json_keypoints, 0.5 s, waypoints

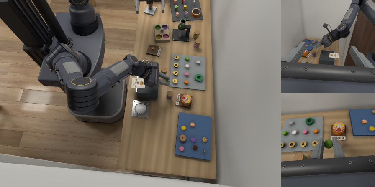R 535 -213 139, 80 -3 -60, -4 -100 0, 22. L 437 75 308, 6 -100 -7, -100 -6 -2, 110. Base. Camera 447 -652 1033, -4 38 -92, 100 6 -2
{"right": {"points": [439.4, -209.1, 210.9, 536.2, -192.2, 138.9, 534.6, -233.9, 139.0]}, "left": {"points": [429.5, 194.6, 316.7, 371.7, 71.3, 307.0, 501.4, 78.8, 309.6]}, "base": [0.0, 0.0, 0.000]}

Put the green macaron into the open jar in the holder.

{"right": {"points": [307.0, -65.2, 200.9, 403.8, -53.7, 128.2, 400.4, -92.6, 128.1]}, "left": {"points": [429.6, 195.1, 316.6, 371.8, 71.8, 306.9, 501.5, 79.4, 309.5]}}
